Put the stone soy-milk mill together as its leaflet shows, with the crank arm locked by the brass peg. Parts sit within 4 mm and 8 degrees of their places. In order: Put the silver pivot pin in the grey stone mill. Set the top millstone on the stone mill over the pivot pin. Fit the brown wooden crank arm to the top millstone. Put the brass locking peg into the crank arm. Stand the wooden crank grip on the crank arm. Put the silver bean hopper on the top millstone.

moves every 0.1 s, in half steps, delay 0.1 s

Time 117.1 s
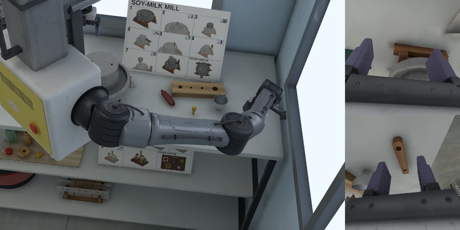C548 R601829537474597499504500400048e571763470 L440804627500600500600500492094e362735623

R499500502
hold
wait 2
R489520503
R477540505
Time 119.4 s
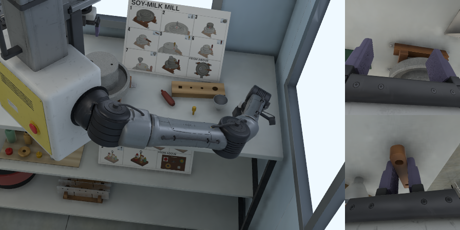C548 R593837539475597499504500400019e570768470 L440804627500600500600500492094e362735623

R422450527500502500500
R405444534501504503500e509474492
R397442538501504503500
R397444538499504502500
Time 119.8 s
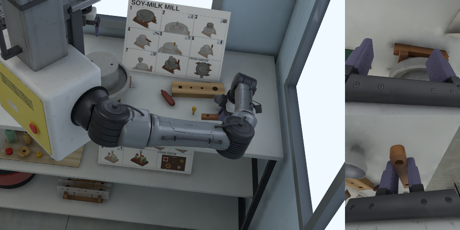C548 R576827544474597500501500400019e572763467 L440804627500600500600500492094e362735623

R395448539499504502500
R392450541499504502500
R390454540500504500500e496486539
R388458539500504500500e493486546
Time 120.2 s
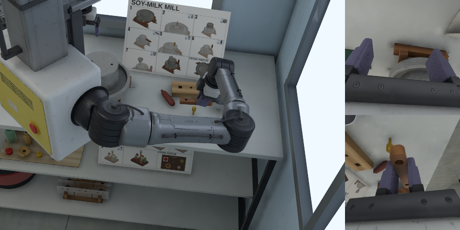C548 R555816552474597500498500400019e572760471 L440804627500600500600500492094e362735623

R388460539499504502500e489488553
R388466539499504502500e485492560
R388468541500504500500
R388474541500504500500
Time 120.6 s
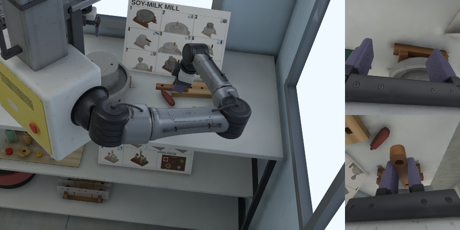C548 R531808561475597501495500400019e570757481 L440804627500600500600500492094e362735623

R390476540499504502500
R395482537499504502500
R417488528
R442494517502502501500
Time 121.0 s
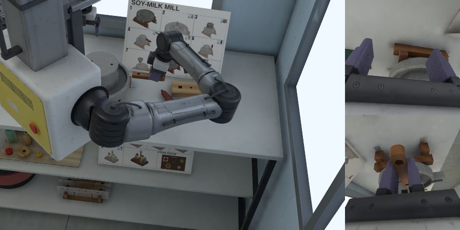C548 R507804569474597501492499400019e562758499 L440804627500600500600500492094e362735623

R470496507
hold
hold
hold
hold
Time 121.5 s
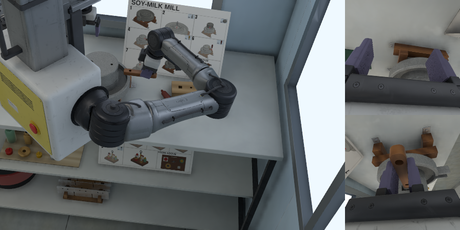C548 R504803570474597502492500400019e561758501 L440804627500600500600500492094e362735623

R489502507
R480504517
R475504517e486494525
R477502513e486494523
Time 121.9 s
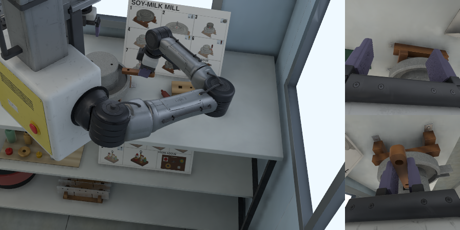C548 R501804572474597502492500400019e560758503 L440804627500600500600500492094e362735623

R477500507
R474500502500500500500
R481500500
hold
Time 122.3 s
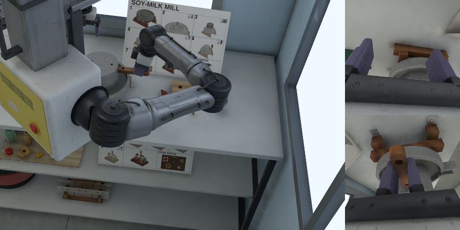C548 R496804573474597502492500400019e557758507 L440804627500600500600500492094e362735623

hold
hold
hold
R489500501
R476500503
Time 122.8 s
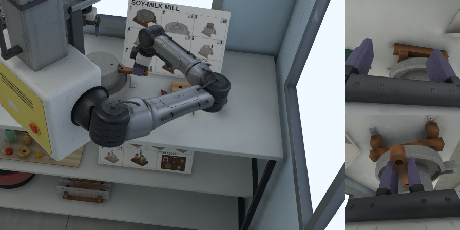C548 R496804573474597502492500400019e557758507 L440804627500600500600500492094e362735623

R466500501500502500500
R466500501
R468500500500502500500
R472500501500502500500
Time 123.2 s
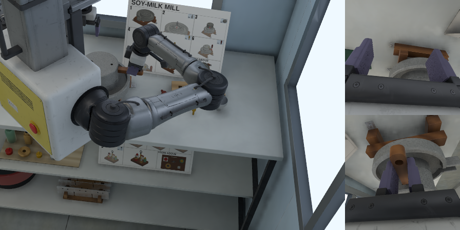C548 R489804574474597502491500400019e554758511 L440804627500600500600500492094e362735623

R483500501
hold
hold
R494500500500500500500
R493500502500498500500
